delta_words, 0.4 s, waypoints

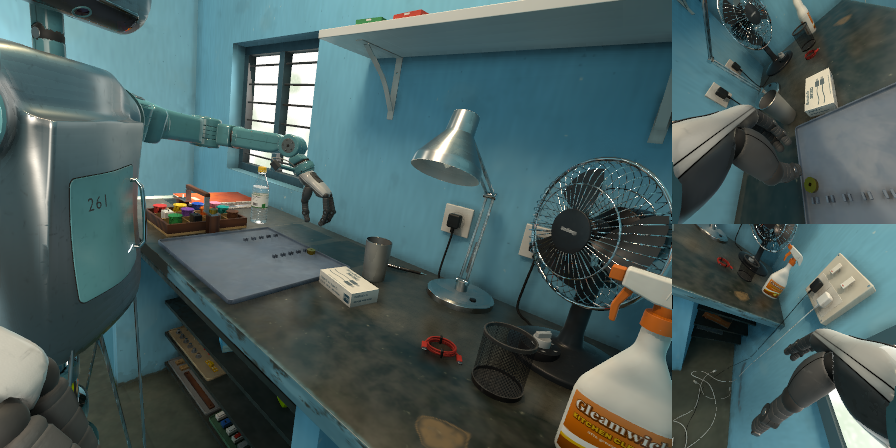R -120 171 85, 0 100 0, 99 0 14, 96, tips 15 -12 123, 21 106 124, 4 106 125. L -29 251 971, 0 100 0, -92 0 39, 31, tips 15 -24 125, 21 -70 125, 4 -70 125. Base. Camera 376, 3 25 97, 99 -13 0

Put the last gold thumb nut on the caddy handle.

R right 0 L down 23 away 27 cw 29 open 1t500500500i500500500m500500500 B500500500
